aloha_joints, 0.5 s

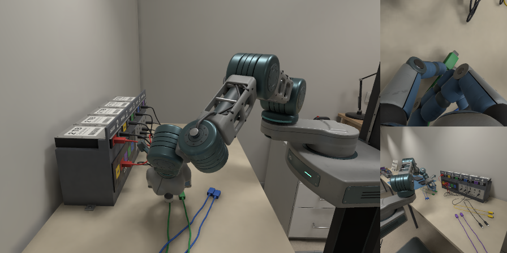R joints 17 -64 65 66 71 63 167, 574 75 43, -1 -64 -77, -100 1 0, 0, tips 0 -7 156, -23 0 95, 0 11 155, 16 0 125. Torso joints 583. Base. Camera 574 665 434, -9 -94 -33, -100 8 3
[0.289, -1.122, 1.132, 1.160, 1.232, 1.105, 2.920, 0.00, 0.000, -0.007, 0.156, -0.023, 0.000, 0.095, 0.000, 0.011, 0.155, 0.016, 0.000, 0.125, 0.583, 0.000, 0.000, 0.000]

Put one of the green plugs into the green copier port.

[0.265, -1.107, 1.099, 1.184, 1.264, 1.111, 2.890, 0.00, 0.000, 0.003, 0.150, -0.024, 0.000, 0.098, 0.000, -0.001, 0.147, 0.020, 0.000, 0.120, 0.583, 0.000, 0.000, 0.000]
